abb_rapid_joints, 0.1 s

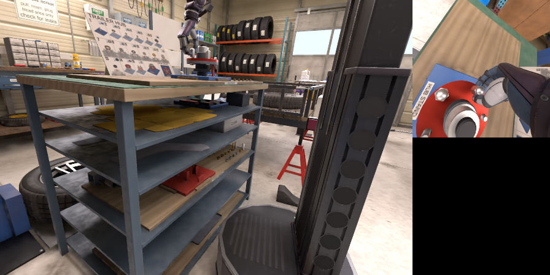R joints 81 32 -123 88 80 -38 6, 469 -116 984, -21 -32 -92, 51 77 -38, 16, tips 12 25 104, 20 54 105, 5 53 104, -8 33 49, -18 34 44. Torso joints 893. Base. Camera 131 707 891, 28 -91 -30, -95 -31 5
MoveAbsJ [81.4,31.9,-122.8,88.0,80.2,-38.3,5.8], vmax, fine, tool0;
g_MoveTo 15.9;
Set_thumb [12.1,24.8,104.1];
Set_index [19.8,53.7,104.7];
Set_middle [5.1,52.8,104.5];
Set_ring [-7.8,33.3,48.6];
Set_little [-17.7,33.6,43.6];
Set_torso [892.9];
Set_base [0.0,0.0,0.0];

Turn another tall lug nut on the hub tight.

MoveAbsJ [79.3,33.5,-119.5,91.8,63.6,-45.2,50.5], vmax, fine, tool0;
g_MoveTo 0.9;
Set_thumb [15.1,36.8,101.1];
Set_index [18.8,49.8,103.7];
Set_middle [5.1,48.8,103.5];
Set_ring [-8.8,34.3,48.1];
Set_little [-17.5,33.9,43.3];
